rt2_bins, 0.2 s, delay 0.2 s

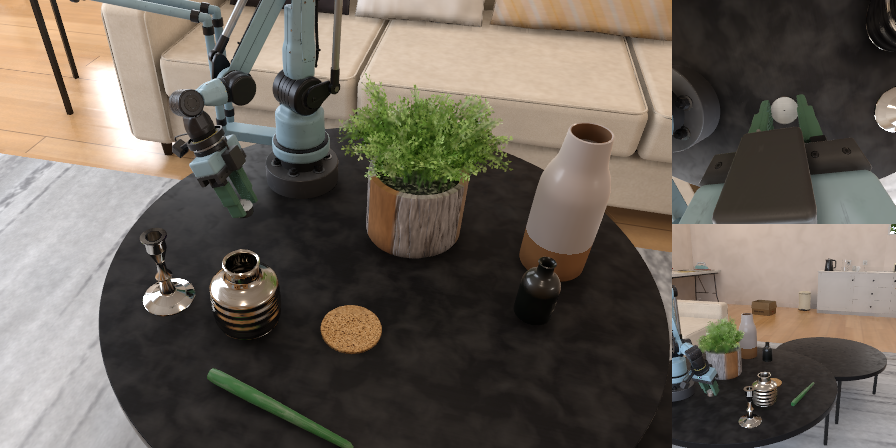R 207 -51 491, 4 40 -91, 99 -11 0, 36. Camera 1006 341 1159, -75 -20 -63, -25 97 0

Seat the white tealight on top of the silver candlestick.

0 154 119 151 128 128 121 183
